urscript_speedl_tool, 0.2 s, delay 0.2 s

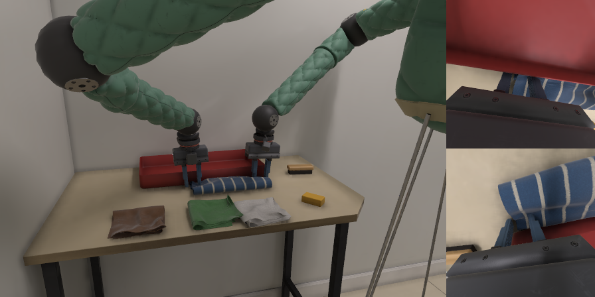R 129 399 1022, -5 100 -2, -98 -5 -21, 33. L -102 399 973, 5 100 1, 97 -5 22, 32. Base. Camera 417, 0 28 96, 100 0 0

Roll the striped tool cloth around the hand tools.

speedl(in_tool([0.000, 0.004, 0.007, 0.00, 0.00, 0.00]), a=5) # right
rq_move(191) # right
speedl(in_tool([0.002, 0.005, 0.008, -0.02, -0.01, 0.00]), a=5) # left
rq_move(190) # left
set_base([0.000, 0.000, 0.00])
